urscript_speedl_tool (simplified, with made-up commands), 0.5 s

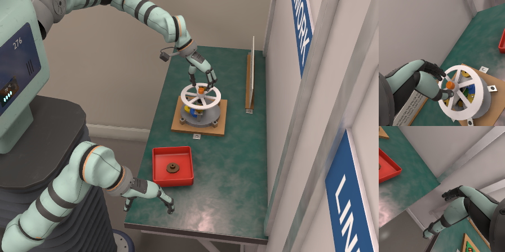R -90 765 513, 0 100 0, 100 0 3, 81, tips 13 -10 103, 18 89 104, 3 90 105. L 43 789 1000, 0 100 0, -93 0 38, 36, tips 13 -16 105, 20 -65 105, 5 -64 105. Base. Camera 928, 0 70 72, 100 -1 0

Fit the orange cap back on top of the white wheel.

right: speedl(in_tool([0.000, 0.000, 0.000, 0.00, 0.00, 0.00]), a=5)
right: rq_move(0)
right: set_thumb([0.000, 0.000, 0.000])
right: set_index([0.000, 0.000, 0.000])
right: set_middle([0.000, 0.000, 0.000])
left: speedl(in_tool([-0.088, 0.067, -0.075, 0.00, 0.00, 0.00]), a=5)
left: rq_move(96)
left: set_thumb([0.000, 0.000, 0.000])
left: set_index([0.000, 0.000, 0.000])
left: set_middle([0.000, 0.000, 0.000])
set_base([0.000, 0.000, 0.000])
